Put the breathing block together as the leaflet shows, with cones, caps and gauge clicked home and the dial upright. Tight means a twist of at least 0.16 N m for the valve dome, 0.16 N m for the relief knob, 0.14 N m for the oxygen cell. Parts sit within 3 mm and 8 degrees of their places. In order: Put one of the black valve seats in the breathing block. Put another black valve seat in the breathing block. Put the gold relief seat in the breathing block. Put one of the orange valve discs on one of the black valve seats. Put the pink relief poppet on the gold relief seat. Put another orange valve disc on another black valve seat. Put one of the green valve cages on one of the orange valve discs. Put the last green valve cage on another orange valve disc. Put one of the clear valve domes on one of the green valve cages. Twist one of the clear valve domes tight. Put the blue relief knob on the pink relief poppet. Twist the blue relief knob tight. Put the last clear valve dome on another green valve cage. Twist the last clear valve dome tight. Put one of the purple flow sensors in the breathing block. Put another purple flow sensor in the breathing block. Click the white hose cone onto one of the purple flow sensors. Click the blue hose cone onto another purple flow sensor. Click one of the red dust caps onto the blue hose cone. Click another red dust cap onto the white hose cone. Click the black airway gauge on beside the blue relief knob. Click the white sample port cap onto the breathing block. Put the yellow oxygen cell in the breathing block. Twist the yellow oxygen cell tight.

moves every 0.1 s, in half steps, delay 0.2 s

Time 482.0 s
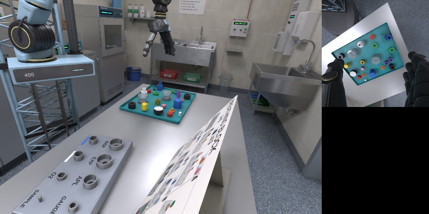C526 R504545521500600500578500562152t500408676i530590678m500590678r470590678e417419468

hold
Ri500503499r500503499
Ri500513494r500513494
Ri500520490r500520490
Ri500528483r500528483
Ri500521485r500521485
Ri500511491r500511491
Ri500505496r500505496
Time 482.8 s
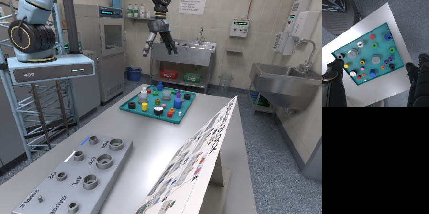C526 R504545521500600500578500562152t500407676i530616665m500590678r470616665e417419468

hold
hold
Ri500505496r500505496 B496500505
B484500519
B470499537
R494498510 B458498551
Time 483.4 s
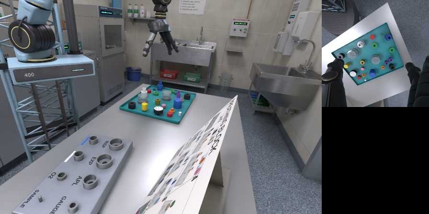C526 R504545522500600500578500562152t500407676i530622659m500590678r470622659e417419469

B454498557
B456498553
B465498543
B478499526
hold
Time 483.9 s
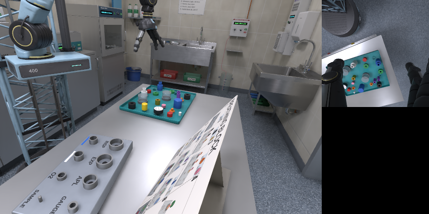C526 R484545558500600500568500573152t500407676i530625657m500590678r470625657e405419495

R506500492
hold
hold
hold
hold
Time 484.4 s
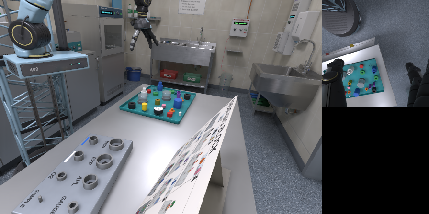C526 R475545571500600500563500577152t500407676i530625657m500590678r470625657e401419502

R499500491500504500500t500501500m500499500
R498500480500510500500t500505500m500495500
R498498452500526500500t500508500m500492500
R498498421500542500500t500510500m500491500
R496498394501558498500t500510499m500490499
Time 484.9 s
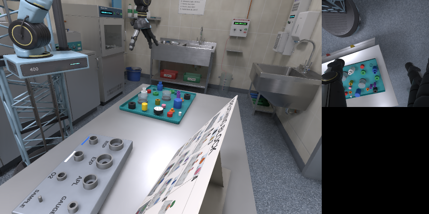C526 R474545571500600500565500576152t500408676i530625657m500589678r470625657e400418501

R496500379501566498500t500509499m500490499
R496500375501568498500t500507500m500490500
R496500375501568498500t500506500m500490500
R497498373501568498500t500506500m500489500
R497498373501568498500t500507500m500489500
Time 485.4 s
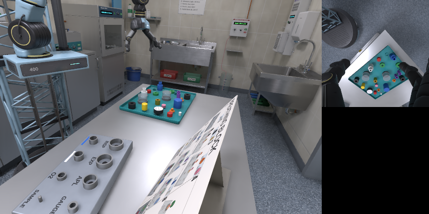C526 R474545547501600500592499540127t500423676i530625657m500573678r470625657e388413496

R497500373499568497500t500508499m500489500
R496502375498570499500t500508499m500489500
R496508375498570499500t500508500m500488500
R498520376496568498500t500508500m500488500
R499548374496568498500t500509500m500488500
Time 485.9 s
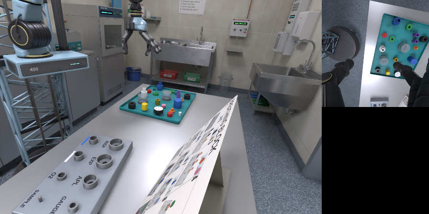C526 R473545511503600500596497472098t500434676i530625657m500555678r470625657e378409491

R498574376496568498500t500510500m500489500
R497592382496564498500t500510500m500495500
R498596395496556498500t500509500m500495500
R499596424496540498500t500510500m500496500
R500598452498524499500t500511500
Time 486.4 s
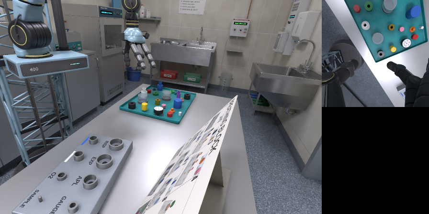C526 R473559479503600497562496422070t500446676i530625657m500539678r470625657e385412485

R500596480498512499500t500511500
R500590496t500509499i500497502m500485497r500497502
R499566502t500501500i500500499m500499500r500500499
R501540503t500501500i500501499m500503500r500501499
R499518502t500502500m500507501
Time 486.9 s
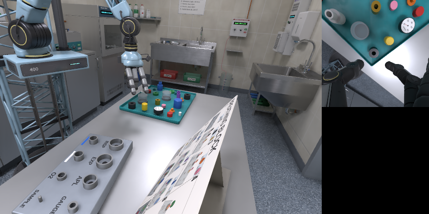C526 R473581467502600495543495410053t500459676i530625657m500535678r470625657e403421479

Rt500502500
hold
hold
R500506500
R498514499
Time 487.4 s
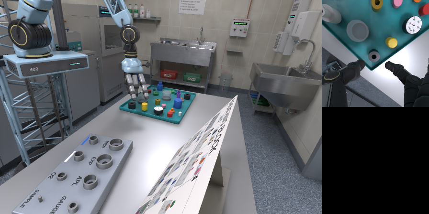C526 R473589467502600495544494410050t500462676i530625657m500535678r470625657e407423479

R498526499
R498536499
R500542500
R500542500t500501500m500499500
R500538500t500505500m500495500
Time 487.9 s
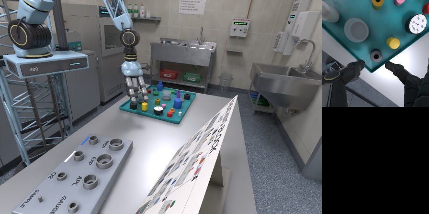C526 R472593467502600495544494410050t500462676i530625657m500535678r470625657e411425479

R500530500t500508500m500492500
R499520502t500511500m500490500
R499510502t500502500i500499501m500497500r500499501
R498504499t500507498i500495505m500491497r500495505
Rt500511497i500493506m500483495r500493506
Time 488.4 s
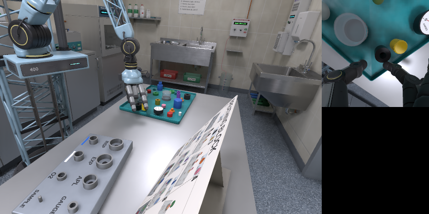C526 R473603467502600495544494410036t500469676i530625657m500528678r470625657e418430478

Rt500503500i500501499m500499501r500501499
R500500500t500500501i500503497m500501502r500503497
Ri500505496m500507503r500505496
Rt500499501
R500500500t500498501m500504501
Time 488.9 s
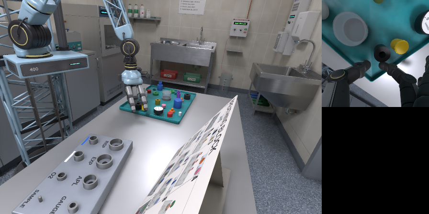C526 R472603467502600495544494410021t500476675i530623659m500520677r470623659e418431478

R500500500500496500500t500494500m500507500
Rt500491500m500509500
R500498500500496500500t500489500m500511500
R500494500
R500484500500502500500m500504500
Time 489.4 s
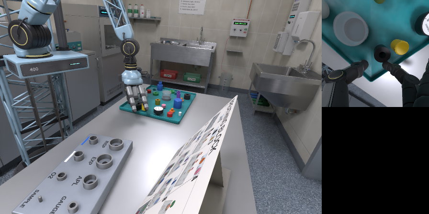C526 R472603467502600495545494411038t500469676i530625657m500529678r470625657e418431478

R499472502500508500500t500498500
R499452502500512500500
R502438501500520500500
R509450499500540500500
R513474499500562500500
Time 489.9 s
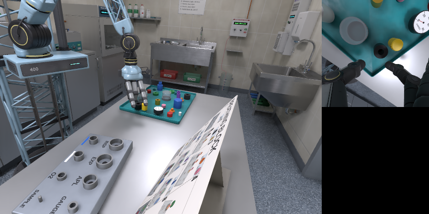C526 R473596468502600495540494409049t500462676i530625657m500535678r470625657e414427479

R520492500500578500500
R520496500500584500500
R520498500500588500500e523512529
R520500500502588501500e523514527
R519502497502584501500e523516529
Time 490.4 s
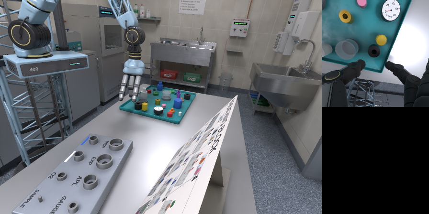C526 R476590467499600494480494402049t500462676i530625657m500535678r470625657e412425488

R518502499500578500500e520516530
R513506499498562499500
R509512499500542500500
R503518499500520500500
R501518498
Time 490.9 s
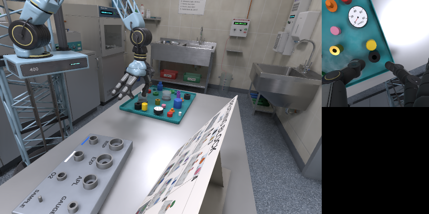C526 R481591467495600496423494437049t500462676i530625657m500535678r470625657e418429495

R500512500500500500500
R500504500500500500500
hold
hold
R500506500
R500514500
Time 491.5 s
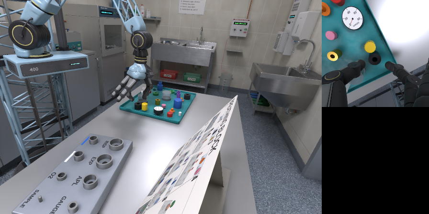C526 R481594467495600497419494441049t500462676i530625657m500535678r470625657e420431495

R500526500
R500532500t500502500m500498500
R499532502t500505500m500495500
R500524500t500508500m500491500
R500514500t500510500m500494500
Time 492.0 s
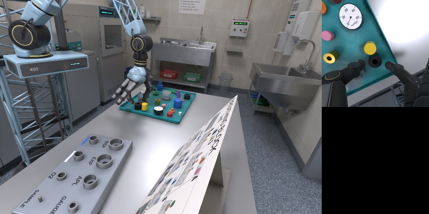C526 R481599467495600497419494441049t500463676i530625657m500535678r470625657e424434495

R498508499t500504499i500499501m500495498r500499501
R500504500t500507498i500496504m500488496r500496504
R500504500t500510496i500492507m500479493r500492507
Rt500512497i500491507r500491507
Rt500512497i500492507m500480494r500492507
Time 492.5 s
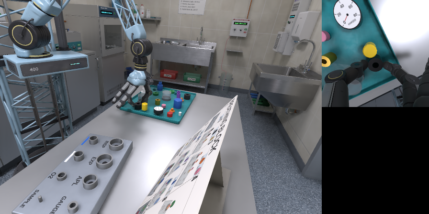C526 R481603467495600497419494441035t500470675i530624658m500529677r470624658e426436494

Ri500492506r500492506
Ri500492505r500492505
R498500499i500492505r500492505
R498490499i500493504r500493504
R499476497i500493504r500493504
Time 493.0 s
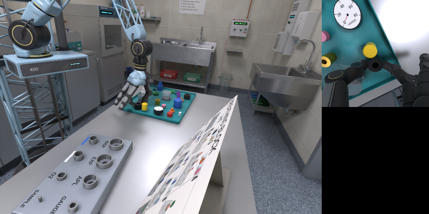C526 R481603467495600497419494441034t500470675i530611668m500527677r470611668e426436494

R500446494500502500500t500512496i500493504r500493504
R498422484
R497418455499500502500i500496502r500496502
R494432426498500504500
R493460397498502506500
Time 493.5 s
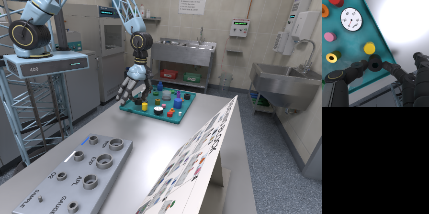C526 R481593466495600497419494442034t500470675i530600674m500527677r470600674e420431495

R490484383496502505500i500498501r500498501
R490498374496502505500
R490500374496502505500
R490498374496502505500
R490500374496502505500e518524440
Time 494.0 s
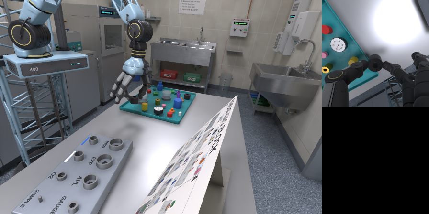C526 R479584440491599495419490443034t500470675i530597676m500527677r470597676e417429486

R491500375496500505500
R490500374496500505500
R491500377496502505500
R490500379
R490500379497502501500
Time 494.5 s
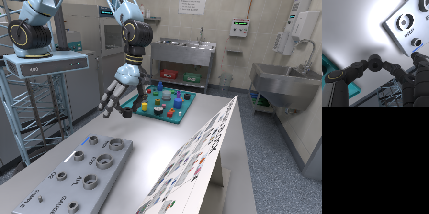C526 R477583411487599492419485444034t500470675i530597676m500527677r470597676e422436471

R489500385
R491506412
R496512442
R496516472
R500516489
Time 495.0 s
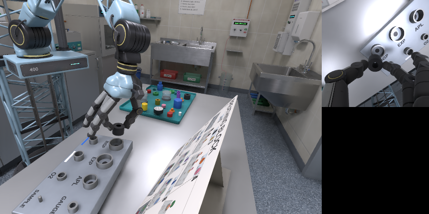C526 R474584378485598491418483445034t500470675i530597676m500527677r470597676e426444455

R500512500
hold
R499500502
hold
hold
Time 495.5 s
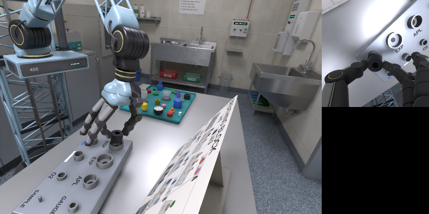C526 R474587375485598491418483445034t500470675i530597676m500527677r470597676e427447452

R499506497
R497512497
R498512499
R502504501
R500500500502500494500
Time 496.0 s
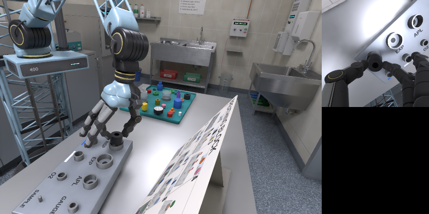C526 R474589374485598491418483445034t500470675i530597676m500527677r470597676e427448452

R496502498506500490500
R493504495508500486500
R493504495508500486500
hold
hold
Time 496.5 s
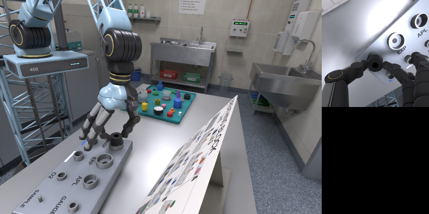C526 R473590374492600495417491445034t500470675i530597676m500527677r470597676e424446448

hold
R500504500
R500510500
R500512500
R500512500t500509497m500485496
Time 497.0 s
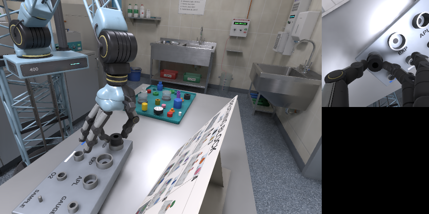C526 R473591374495600496417493445034t500470675i530597676m500527677r470597676e422446446

R500508500t500503499m500495499
Rt500499500m500501500
R500502500
Rt500499500
Rt500499500m500500499
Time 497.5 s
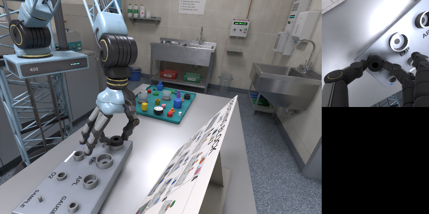C526 R473593374494600496417493445037t500469675i530597676m500529678r470597676e423447445

Rt500497500m500502500
Rt500495500m500504500
Rt500496500
R500498500t500498500i500514492m500503500r500514492
R500488500t500499500i500517490r500517490
